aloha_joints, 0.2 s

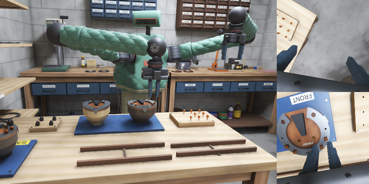R joints 114 57 -112 110 -79 84 -114, 729 -318 976, -1 -1 -100, 27 96 -1, 20. L joints 111 42 -92 104 -72 98 -117, 735 148 1140, 0 0 -100, 0 100 0, 110. Torso joints 571. Base. Camera 1479 -757 1198, -87 42 -24, 43 90 2
[1.943, 0.725, -1.605, 1.813, -1.255, 1.707, -2.036, 1.00, 1.981, 0.988, -1.954, 1.923, -1.384, 1.473, -1.984, 0.18, 0.571, 0.000, 0.000, 0.000]

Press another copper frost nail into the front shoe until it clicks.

[1.944, 0.725, -1.604, 1.816, -1.255, 1.707, -2.034, 1.00, 1.959, 0.899, -1.944, 1.895, -1.373, 1.440, -1.928, 0.18, 0.571, 0.000, 0.000, 0.000]
